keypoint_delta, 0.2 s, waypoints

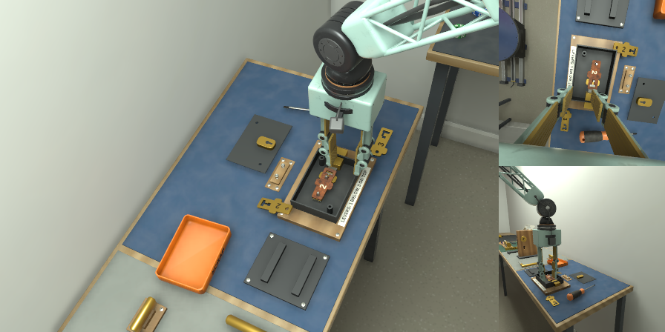R 86 915 639, 1 100 0, -89 0 46, 49. Camera 990, -11 82 57, 99 13 0

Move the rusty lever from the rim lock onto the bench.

R463500471498500498498500498
